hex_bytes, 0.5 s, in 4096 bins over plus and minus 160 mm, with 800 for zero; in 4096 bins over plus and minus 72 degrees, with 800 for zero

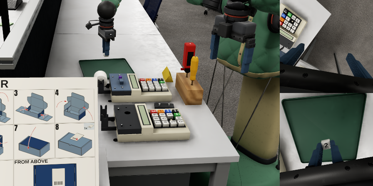R -136 616 1756, 0 100 0, -41 0 91, 21. L 268 357 987, 0 100 0, 55 0 -84, 110. Base. Camera 711, 2 43 90, 100 -5 0

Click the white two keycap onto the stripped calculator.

6492457F98007FE84EFFF7FA805807800800800000800800800
